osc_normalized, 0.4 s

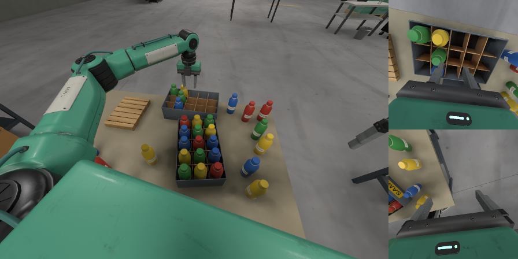R 432 -384 297, 0 0 -100, 0 -100 0, 110. L 716 242 187, 1 0 -100, 14 -99 0, 48. Base. Head 18 51. Camera 127 22 590, 59 19 -78, 31 -95 0

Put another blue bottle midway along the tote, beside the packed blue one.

[0.000, 0.000, 0.000, 0.000, 0.000, 0.000, -1.00, -0.393, -0.473, -0.001, 0.000, 0.000, 0.000, 0.12, 0.000, 0.000, 0.000, 0.000, 0.000]
